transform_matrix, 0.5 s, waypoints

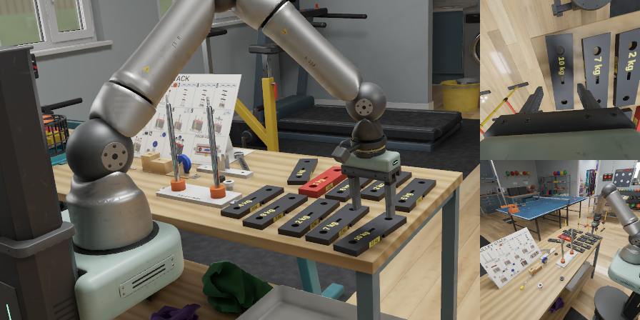R 451 -319 847, 7 -1 -100, 11 99 0, 68. Base. Camera -554 -801 1294, 74 61 -28, 61 -79 -9
matrix: -0.992 0.105 0.069 0.451 0.105 0.994 -0.012 -0.319 -0.070 -0.004 -0.998 0.847; gripper: 0.068
base: 0.000 0.000 0.000

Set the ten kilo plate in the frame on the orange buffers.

matrix: -0.992 0.105 0.071 0.452 0.105 0.994 -0.010 -0.314 -0.072 -0.003 -0.997 0.795
